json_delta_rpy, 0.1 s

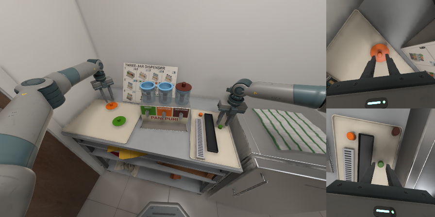R 600 -355 50, 0 0 -100, -16 -99 0, 41. L 786 436 73, -1 -1 -100, 70 -72 0, 37. Base. Head 2 42. Camera 140 3 582, 74 3 -67, 4 -100 0

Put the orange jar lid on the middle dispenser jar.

{"left": {"position": {"x": 0.0, "y": 0.2, "z": -0.5}}}
